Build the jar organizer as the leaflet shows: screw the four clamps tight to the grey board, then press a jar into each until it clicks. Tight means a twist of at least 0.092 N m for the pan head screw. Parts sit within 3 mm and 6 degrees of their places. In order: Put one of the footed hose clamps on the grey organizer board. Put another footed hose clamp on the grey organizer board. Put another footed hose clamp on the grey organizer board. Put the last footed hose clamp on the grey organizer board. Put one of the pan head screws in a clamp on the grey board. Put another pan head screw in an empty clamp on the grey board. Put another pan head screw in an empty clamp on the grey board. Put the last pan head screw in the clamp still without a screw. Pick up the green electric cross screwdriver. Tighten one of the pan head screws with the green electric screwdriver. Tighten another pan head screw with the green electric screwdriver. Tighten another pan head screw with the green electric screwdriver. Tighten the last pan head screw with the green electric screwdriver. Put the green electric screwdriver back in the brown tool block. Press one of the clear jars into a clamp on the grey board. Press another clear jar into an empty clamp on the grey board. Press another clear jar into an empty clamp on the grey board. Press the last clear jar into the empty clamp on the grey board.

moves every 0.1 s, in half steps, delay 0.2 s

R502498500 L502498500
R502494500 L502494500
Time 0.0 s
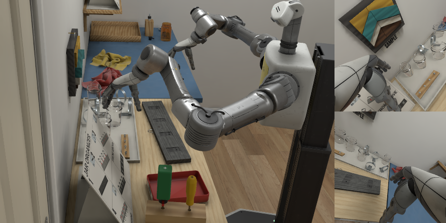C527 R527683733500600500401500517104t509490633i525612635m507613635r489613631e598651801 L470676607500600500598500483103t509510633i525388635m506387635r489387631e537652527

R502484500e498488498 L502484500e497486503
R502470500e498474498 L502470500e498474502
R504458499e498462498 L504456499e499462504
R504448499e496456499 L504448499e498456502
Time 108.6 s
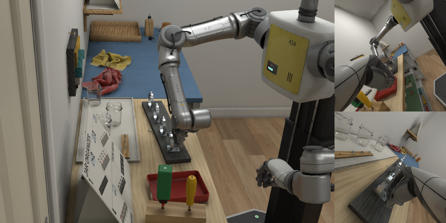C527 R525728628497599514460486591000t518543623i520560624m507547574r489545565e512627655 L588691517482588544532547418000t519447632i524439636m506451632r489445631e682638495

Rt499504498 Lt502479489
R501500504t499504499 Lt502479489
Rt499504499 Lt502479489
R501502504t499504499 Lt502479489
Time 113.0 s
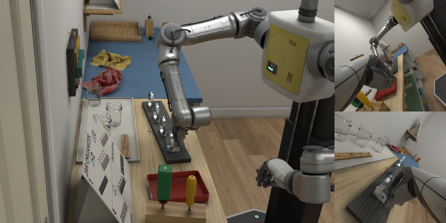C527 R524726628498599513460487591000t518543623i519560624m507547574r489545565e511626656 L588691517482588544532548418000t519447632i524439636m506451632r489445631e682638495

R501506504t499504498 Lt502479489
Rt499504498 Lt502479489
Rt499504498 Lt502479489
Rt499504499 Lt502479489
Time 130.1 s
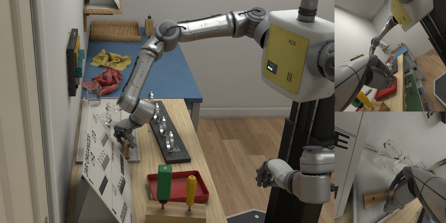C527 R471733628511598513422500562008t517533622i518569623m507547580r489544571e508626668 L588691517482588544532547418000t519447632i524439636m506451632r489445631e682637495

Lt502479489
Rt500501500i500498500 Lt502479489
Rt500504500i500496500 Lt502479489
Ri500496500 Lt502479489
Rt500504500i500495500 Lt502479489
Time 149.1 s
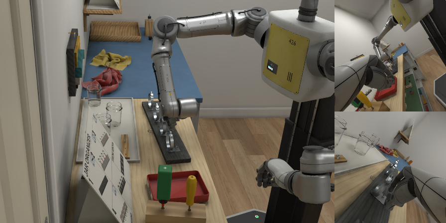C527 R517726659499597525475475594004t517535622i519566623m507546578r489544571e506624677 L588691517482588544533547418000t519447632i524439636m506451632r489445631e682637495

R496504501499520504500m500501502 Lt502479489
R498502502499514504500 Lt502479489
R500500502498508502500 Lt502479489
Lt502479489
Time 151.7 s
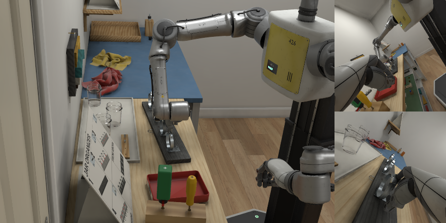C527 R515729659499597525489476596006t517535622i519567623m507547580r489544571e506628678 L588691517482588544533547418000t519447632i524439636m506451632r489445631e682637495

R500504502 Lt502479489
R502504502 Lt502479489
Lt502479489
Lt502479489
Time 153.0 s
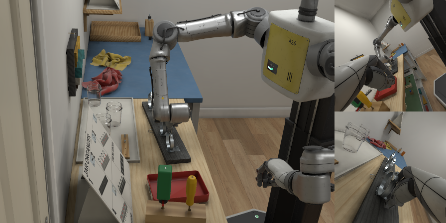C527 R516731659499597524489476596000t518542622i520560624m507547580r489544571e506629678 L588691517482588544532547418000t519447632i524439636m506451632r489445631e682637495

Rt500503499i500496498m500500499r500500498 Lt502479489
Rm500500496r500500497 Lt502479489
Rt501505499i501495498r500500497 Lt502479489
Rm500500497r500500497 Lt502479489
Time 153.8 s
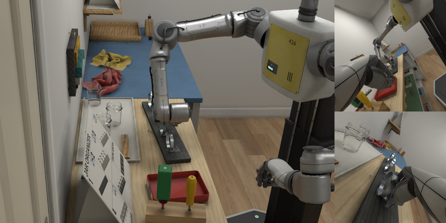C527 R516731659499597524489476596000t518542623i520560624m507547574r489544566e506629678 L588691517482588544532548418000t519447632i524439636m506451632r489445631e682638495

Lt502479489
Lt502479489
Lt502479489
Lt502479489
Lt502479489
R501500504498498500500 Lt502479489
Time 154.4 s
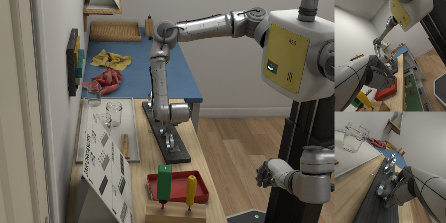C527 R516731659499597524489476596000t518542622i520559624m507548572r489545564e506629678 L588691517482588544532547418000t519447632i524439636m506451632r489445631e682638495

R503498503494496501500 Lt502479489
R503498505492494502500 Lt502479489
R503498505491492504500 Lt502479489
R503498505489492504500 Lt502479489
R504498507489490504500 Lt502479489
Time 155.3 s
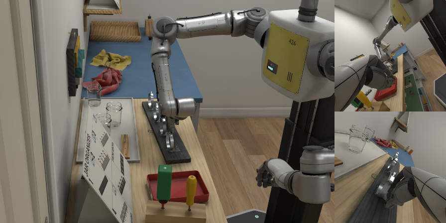C527 R516730659492599512479487597000t518542622i520559624m507548572r489545564e505625683 L588691517482588544532548418000t519447632i524439636m506451632r489445631e682638495

R503498505494494501500t500503499 Lt502479489
R503498505496496501500m500499501r500500501 Lt502479489
Lt502479489
R503500503498500500500 Lt502479489
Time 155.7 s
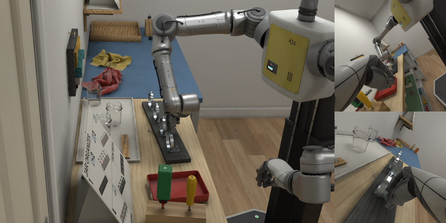C527 R517730659490599505474492596000t518542623i519559624m507548572r489545564e505624685 L588691517482588544533548418000t519447632i524439636m506451632r489445631e682638495

Lt502479489
Lt502479489
Lt502479489
Lt502479489
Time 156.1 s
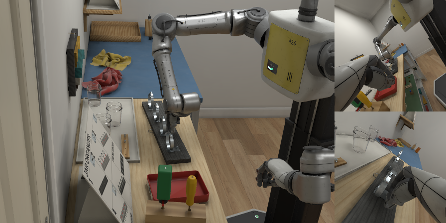C527 R517730660490599504474493596000t518542623i519559624m507547573r489545565e505623685 L588691517482588544532547418000t519447632i524439636m506451632r489445631e682637495

Lt502479489
Lt502479489
Lt502479489
Lt502479489
Lt502479489
Lt502479489
Lt502479489
Lt502479489
Lt502479489
Lt502479489
Lt502479489
Lt502479489
Lt502479489
Lt502479489
R500498502 Lt502479489
R500494502 Lt502479489
R500492502 Lt502479489
R500490502 Lt502479489
R500490502t500502499 Lt502479489
R500488502t500502499 Lt502479489
R503486503 Lt502479489
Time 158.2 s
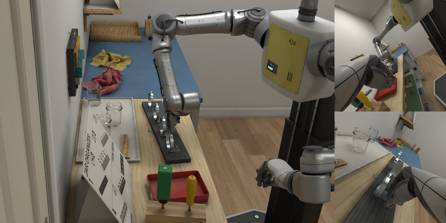C527 R517729660490599504474493596000t519543622i519557623m507547573r489545565e505622686 L588691517482588544532547418000t519447632i524439636m506451632r489445631e682638495

R503484503t500503499 Lt502479489
R500484502i500497499 Lt502479489
Lt502479489
Rm500501499r500500499 Lt502479489
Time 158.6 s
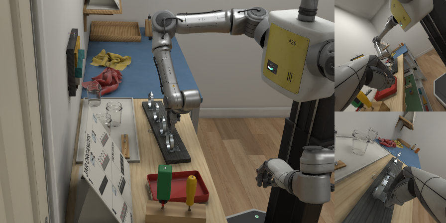C527 R517726660490599504474493596000t519544622i519557623m507547573r489545565e505620686 L588691517482588544532547418000t519447632i524439636m506451632r489445631e682638495

Lt502479489
Rt500503499 Lt502479489
Rt500503499 Lt502479489
Rt500503499 Lt502479489
Rt500503499 Lt502479489
Rt500503499 Lt502479489
Rt500503499 Lt502479489
Rt500503499 Lt502479489
Rt500503499 Lt502479489
Rt500503499i501497498 Lt502479489
Rt500503499 Lt502479489
Rt500503499 Lt502479489
Rt500503499i500497499 Lt502479489
Rt500503499 Lt502479489
Rt500503499 Lt502479489
Rt500503499 Lt502479489
Rt500503499 Lt502479489
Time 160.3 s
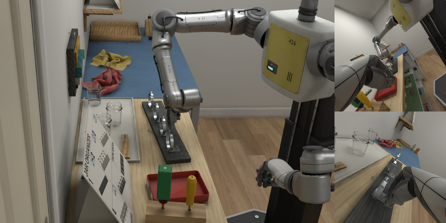C527 R517725660490599504474493596000t519544622i519557623m507548572r489545564e505620686 L588691517482588544532547418000t519447632i524439636m506451632r489445631e682638495

Rt500503499 Lt502479489
Rt500503499 Lt502479489
Rt500503499 Lt502479489
Rt500503499 Lt502479489
Rt500503499 Lt502479489
Rt500503499 Lt502479489
Rt500503499 Lt502479489
Rt500503499 Lt502479489
Rt500503499 Lt502479489
Rt500503499 Lt502479489
Rt500503499 Lt502479489
Rt500503499 Lt502479489
Rt500503499 Lt502479489
Rt500503499 Lt502479489
Rt500503499 Lt502479489
R500490502t500502499i500498499 Lt502479489
R500474502500498500500t499496500i500504500m500499503r500500503 Lt502479489
R498454500t498490500i499510500m500499505r500499506 Lt502479489
R496436499500496500500t498489500i498511500m499500503r500499506 Lt502479489
R491418498500496498500i499508500m499500502r500499505 Lt502479489
R487404497501494496500m500500502r500500502 Lt502479489
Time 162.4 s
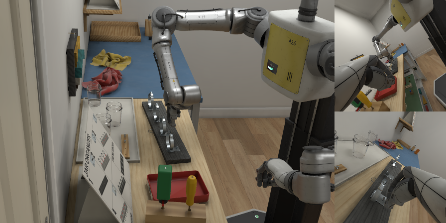C527 R516718659490599504473493596001t518538622i519564623m507547576r489544568e504613688 L588691517482588544532548418000t519447632i524439636m506451632r489445631e682638495

R481396496501492496500e509416523 Lt502479489
R476394493501490496500m500500502 Lt502479489
R471396490501490496500m500500502 Lt502479489
R464400485501486496500m500500502 Lt502479489
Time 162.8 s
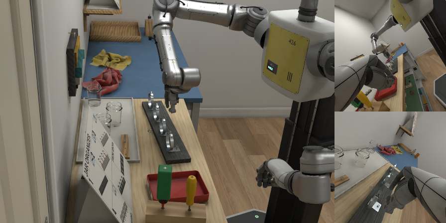C527 R512695658493600504467494594009t517533622i518569623m507547578r489544571e506596694 L588692517482588544533548418000t519447632i524439636m506451632r489445631e682638495

R453408481503482493500m500500502 Lt502479489
R440414478502478491500 Lt502479489
R426438471502474489500 Lt502479489
R415470465503470487500 Lt502479489
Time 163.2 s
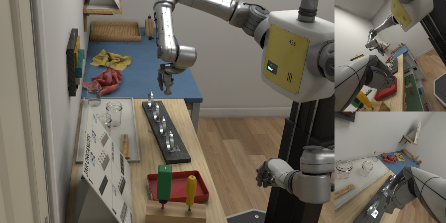C527 R504677654496600504457495590009t517533622i518569623m507547580r489544571e510582700 L588691517482588544532548418000t519447632i524439636m506451632r489445631e682638495

R413510466506468489500e494510471 Lt502479489
R420548468504470491500e488530462 Lt502479489
R433574472503474493500 Lt502479489
R444588479503480495500 Lt502479489
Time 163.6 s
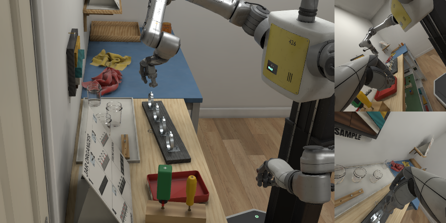C527 R487674647505600508438497578009t517533622i518569623m507547580r489544571e509583696 L588691517482588544533547418000t519447632i524439636m506451632r489445631e682638495

R456598485501482496500 Lt502479489
R465602487502486498500 Lt502479489
R473606489502488498500 Lt502479489
R478608492500488500500 Lt502479489
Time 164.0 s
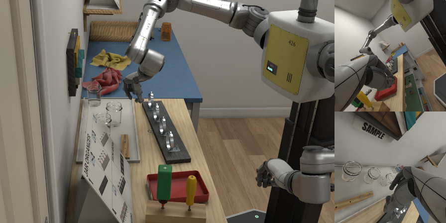C527 R476693642510599511427499569009t517533622i518569623m507547580r489544571e506597688 L588691517482588544533547418000t519447632i524439636m506451632r489445631e683638495

R483604496500490500500 Lt502479489
R487596497500494500500 Lt502479489
R493582497498496500500 Lt502479489
R498560498498496500500 Lt502479489
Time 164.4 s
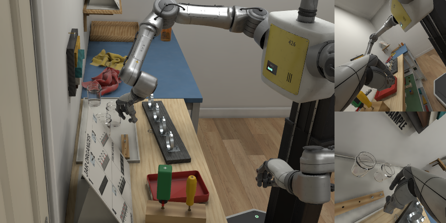C527 R471714640511598514422500563009t517533622i518569623m507547580r489544571e505612681 L588691517482588544533547418000t519447632i524439636m506451632r489445631e683638495

R500536502 Lt502479489
R503516503 Lt502479489
Lt502479489
Lt502479489
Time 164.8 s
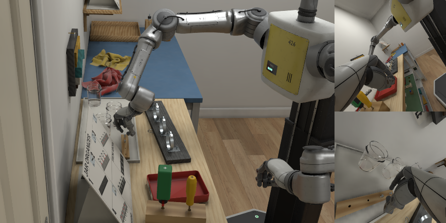C527 R470725639511598514421500562009t517533622i518569623m507547580r489544571e505618679 L588691517482588544532547418000t519447632i524439636m506451632r489445631e683638495

Lt502479489
Lt502479489
Lt502479489
Lt502479489
Lt502479489
R500500502 Lt502479489
R500512502 Lt502479489
R501526504 Lt502479489
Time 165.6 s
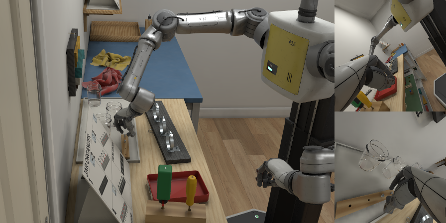C527 R470726639511598514421500562009t517533622i518569623m507547580r489544571e505619679 L588691517482588544532547418000t519447632i524439636m506451632r489445631e683638495

R501530504 Lt502479489
R500524502498500502500 Lt502479489
R500518502 Lt502479489
R503514503 Lt502479489
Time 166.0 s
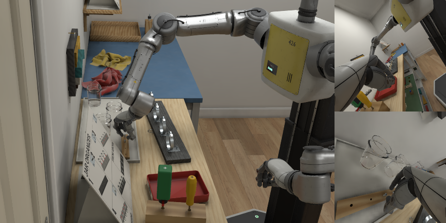C527 R469731639511598514421500562009t517533622i518569623m507547580r489544571e506623677 L588691517482588544533547418000t519447632i524439636m506451632r489445631e683638495

Lt502479489
Lt502479489
R500498502 Lt502479489
Rt500504500i500496500 Lt502479489
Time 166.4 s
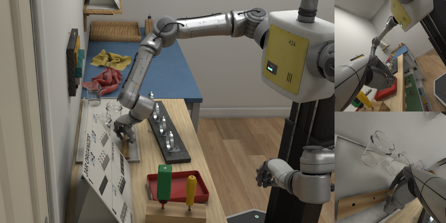C527 R470733639510599513421500562009t517533622i518569623m507547580r489544571e506624677 L588691517482588544533547418000t519447632i524439636m506451632r489445631e683638495

Lt502479489
Ri500495500 Lt502479489
Rt501504500i501495500 Lt502479489
Rt501504500i501495500 Lt502479489
Rt501504500i501495500 Lt502479489
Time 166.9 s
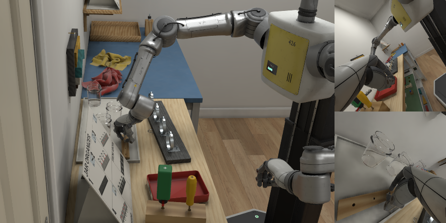C527 R469733639510599513421500562003t517536622i518565624m507547580r489544571e506624677 L588691517482588544532547418000t519447632i524439636m506451632r489445631e683638495

Rt500504500i500495500 Lt502479489
Rt501504500i500495500 Lt502479489
Rt500502499i500498498m500500499 Lt502479489
Rt500503498i501497497m500500497r500500497 Lt502479489
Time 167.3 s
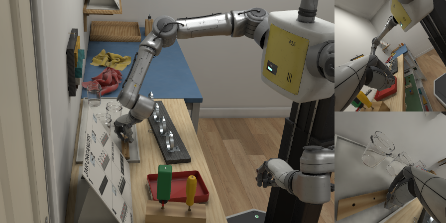C527 R469733639510599513421500562000t518540622i519560624m507547580r489544571e506624677 L588691517482588544532547418000t519447632i524439636m506451632r489445631e683638495

Rm500500496 Lt502479489
Rt500504499i500497499r500500497 Lt502479489
R500496502i500497500m500500497r500500497 Lt502479489
R500492502m500500497 Lt502479489
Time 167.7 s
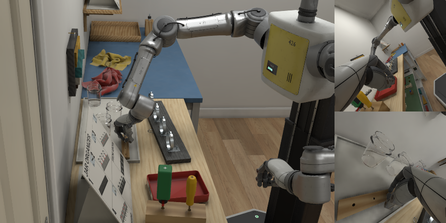C527 R469733639510599513421500562000t518541622i520559623m507547577r489544568e506624677 L588691517482588544533547418000t519447632i524439636m506451632r489445631e683638495

R501488504t500503499r500501498 Lt502479489
R503486503t500503499 Lt502479489
R503484503 Lt502479489
R500482502 Lt502479489
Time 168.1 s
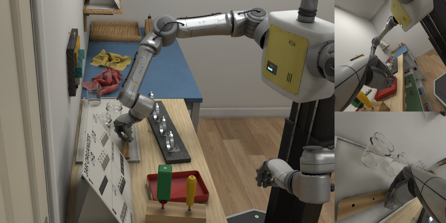C527 R469732639510599513421500562000t518541622i519559624m507547574r489544566e506623678 L588691517482588544532548418000t519447632i524439636m506451632r489445631e683638495

R500480502 Lt502479489
R500482502 Lt502479489
R500488502 Lt502479489
R503494503 Lt502479489
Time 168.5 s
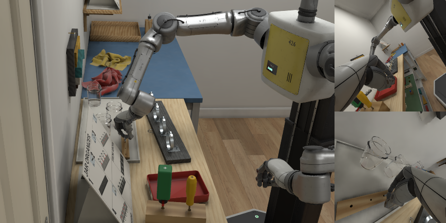C527 R469728639510599513421500562000t518541622i519559624m507547574r489545565e505620679 L588691517482588544533547418000t519447632i524439636m506451632r489445631e683638495

Lt502479489
Lt502479489
Lt502479489
Lt502479489
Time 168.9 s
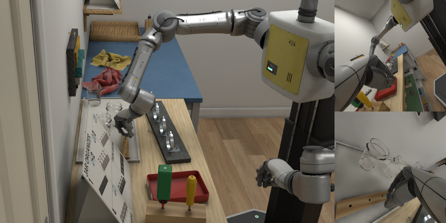C527 R470727639510599513421500562000t518541622i519559624m507547574r489545565e505620679 L588691517482588544532547418000t519447632i524439636m506451632r489445631e683638495

Lt502479489
R500498502 Lt502479489
Lt502479489
Lt502479489
Lt502479489
Lt502479489
Lt502479489
Lt502479489
Lt502479489
Lt502479489
Lt502479489
Lt502479489
Lt502479489
Rt499503499 Lt502479489
Rt499503499 Lt502479489
Rt499503499 Lt502479489
R503484505500502500500t499503499 Lt502479489
R508464507500504500500t499503499 Lt502479489
R514440509500508502500t499503499 Lt502479489
R525420511501512504500t499503499 Lt502479489
